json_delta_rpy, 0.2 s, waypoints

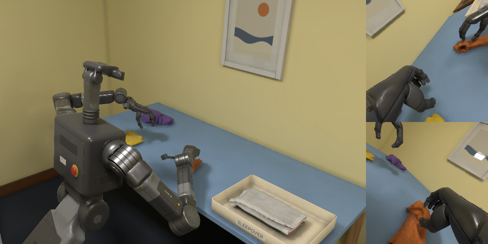R 543 -56 837, 47 31 -82, 68 46 57, 31, tips 15 24 124, 21 70 125, 4 70 126, -12 70 121, -28 72 109. L 524 270 922, 15 -9 -98, -83 52 -18, 44, tips 15 -17 124, 21 -76 125, 4 -76 125, -13 -76 122, -28 -79 110. Base. Camera -576 -1152 1721, 64 66 -40, 73 -69 3

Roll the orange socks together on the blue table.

{"right": {"position": {"x": 0.9, "y": 1.7, "z": 32.3}, "rotation": {"roll": -6.5, "pitch": 9.9, "yaw": 0.5}, "grip": 0.34, "thumb": {"thumb_x": -0.1, "thumb_y": 0.1, "thumb_z": 0.0}, "index": {"index_x": 0.0, "index_y": 0.5, "index_z": 0.0}, "middle": {"middle_x": 0.0, "middle_y": 0.2, "middle_z": -0.4}, "ring": {"ring_x": 0.0, "ring_y": 0.1, "ring_z": 0.0}, "little": {"little_x": 0.1, "little_y": 0.1, "little_z": 0.0}}, "left": {"position": {"x": 0.2, "y": -0.3, "z": 0.0}, "thumb": {"thumb_x": 0.1, "thumb_y": 0.5, "thumb_z": -0.1}, "index": {"index_x": 0.0, "index_y": -0.2, "index_z": 0.0}, "middle": {"middle_x": 0.0, "middle_y": 0.4, "middle_z": -0.2}, "ring": {"ring_x": 0.0, "ring_y": -0.1, "ring_z": 0.0}, "little": {"little_x": 0.1, "little_y": -0.1, "little_z": 0.0}}, "base": {"forward": 0.6, "left": -0.1, "turn_left": 0.0}}
